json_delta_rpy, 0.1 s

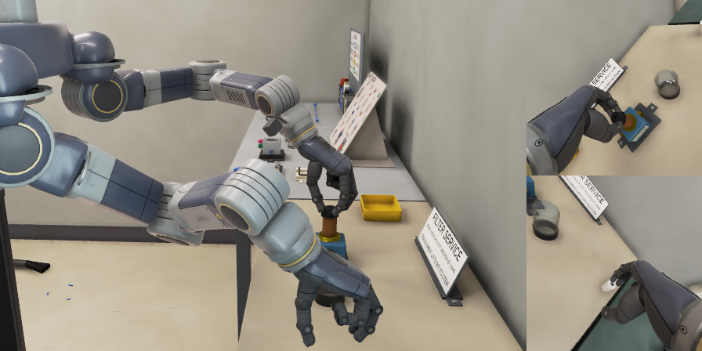R 504 -257 79, 0 0 -100, 97 26 0, 52, tips 15 13 124, 24 80 125, 6 80 125, -10 40 66, -21 39 60. L 545 112 123, 0 0 -100, -92 39 0, 15, tips 15 -32 123, 24 -62 125, 5 -63 125, -10 -40 59, -21 -39 54. Base. Camera 401 -905 491, 2 96 -28, 100 -2 -1

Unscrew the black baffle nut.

{"right": {"grip": 0.55}, "left": {"position": {"x": 0.4, "y": -0.1, "z": 0.2}, "rotation": {"roll": 0.0, "pitch": 0.0, "yaw": 10.3}, "grip": 0.00, "thumb": {"thumb_x": -0.4, "thumb_y": 2.4, "thumb_z": 1.0}, "middle": {"middle_x": 0.0, "middle_y": -1.5, "middle_z": 0.6}, "little": {"little_x": -0.2, "little_y": -0.5, "little_z": -1.0}}}
